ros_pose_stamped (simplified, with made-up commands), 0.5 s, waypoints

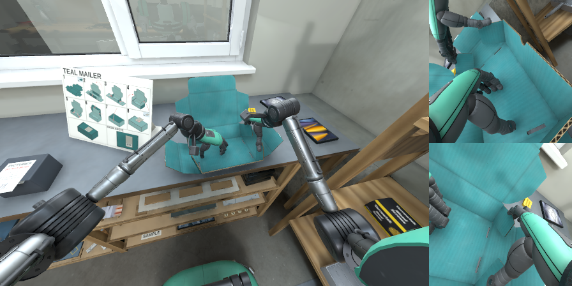R 552 -273 851, -3 1 -100, 100 -8 -3, 96, tips 15 -36 106, 22 131 106, 4 131 108, -12 130 105, -31 124 84. L 537 -103 797, 11 -1 -99, -8 100 -1, 69, tips 16 -2 124, 20 -83 125, 4 -89 125, -12 -90 122, -28 -90 109. Base. Head -12 36. Camera 154 -17 1261, 68 -16 -71, -20 -98 3
right_pose: {position: {x: 0.5520, y: -0.2729, z: 0.8507}, orientation: {x: -0.736, y: -0.677, z: 0.009, w: 0.013}}
right_gripper: {position: 0.0960}
right_thumb: {thumb_x: 0.0150, thumb_y: -0.0360, thumb_z: 0.1061}
right_index: {index_x: 0.0216, index_y: 0.1307, index_z: 0.1063}
right_middle: {middle_x: 0.0042, middle_y: 0.1309, middle_z: 0.1082}
right_ring: {ring_x: -0.0125, ring_y: 0.1303, ring_z: 0.1048}
right_little: {little_x: -0.0307, little_y: 0.1244, little_z: 0.0842}
left_pose: {position: {x: 0.5370, y: -0.1027, z: 0.7975}, orientation: {x: -0.040, y: 0.998, z: -0.005, w: 0.056}}
left_gripper: {position: 0.0685}
left_thumb: {thumb_x: 0.0156, thumb_y: -0.0023, thumb_z: 0.1242}
left_index: {index_x: 0.0202, index_y: -0.0831, index_z: 0.1253}
left_middle: {middle_x: 0.0041, middle_y: -0.0886, middle_z: 0.1252}
left_ring: {ring_x: -0.0122, ring_y: -0.0902, ring_z: 0.1217}
left_little: {little_x: -0.0275, little_y: -0.0900, little_z: 0.1089}
base: {forward: 0.0000, left: 0.0000, turn_left: 0.000}
head: {pan: -0.202, tilt: 0.634}

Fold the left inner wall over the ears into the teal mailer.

right_pose: {position: {x: 0.5240, y: -0.2760, z: 0.8471}, orientation: {x: -0.736, y: -0.677, z: 0.017, w: 0.025}}
right_thumb: {thumb_x: 0.0149, thumb_y: -0.0360, thumb_z: 0.1060}
right_index: {index_x: 0.0207, index_y: 0.1289, index_z: 0.1071}
right_middle: {middle_x: 0.0044, middle_y: 0.1304, middle_z: 0.1084}
right_ring: {ring_x: -0.0125, ring_y: 0.1305, ring_z: 0.1047}
right_little: {little_x: -0.0310, little_y: 0.1254, little_z: 0.0835}
left_pose: {position: {x: 0.5368, y: -0.1019, z: 0.7842}, orientation: {x: -0.039, y: 0.998, z: 0.000, w: 0.053}}
left_gripper: {position: 0.0679}
left_thumb: {thumb_x: 0.0153, thumb_y: -0.0053, thumb_z: 0.1245}
left_index: {index_x: 0.0206, index_y: -0.0881, index_z: 0.1260}
left_middle: {middle_x: 0.0041, middle_y: -0.0883, middle_z: 0.1253}
left_ring: {ring_x: -0.0123, ring_y: -0.0900, ring_z: 0.1217}
left_little: {little_x: -0.0278, little_y: -0.0917, little_z: 0.1090}
